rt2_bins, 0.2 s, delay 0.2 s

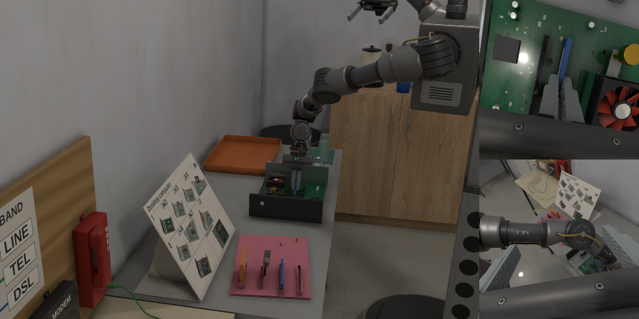R 330 25 668, 26 83 -50, 95 -30 -1, 110. L 517 117 47, -8 33 -94, 97 23 0, 5. Base. Camera -126 1975 893, 40 -85 -35, -90 -43 1

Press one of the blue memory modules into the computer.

0 128 128 128 128 128 128 0 128 128 127 128 128 128 255 128 128 128
